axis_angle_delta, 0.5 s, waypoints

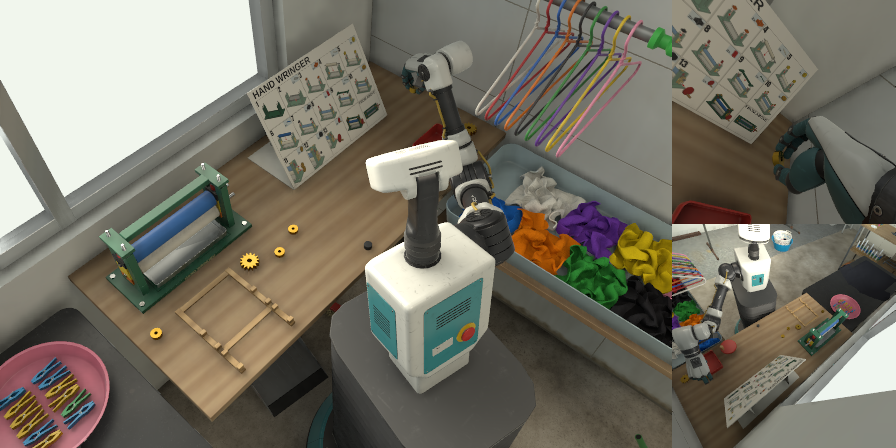R 621 -444 176, 15 -15 -98, 98 12 14, 16, tips 14 33 123, 24 65 125, 6 63 125, -10 42 56, -22 42 51. Base. Camera -397 480 1255, 52 -34 -78, -54 -84 0

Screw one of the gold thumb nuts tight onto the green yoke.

position: -0.1 13.1 7.7; rotation: 0.72 -0.61 0.34 9.9; gripper: 0.1; thumb: 0.4 1.5 -0.5; index: -0.2 -1.1 -0.3; middle: 0.0 -0.9 -0.5; ring: 0.0 0.1 -0.1; little: 0.0 0.0 -0.1
base: 0.0 0.0 0.0
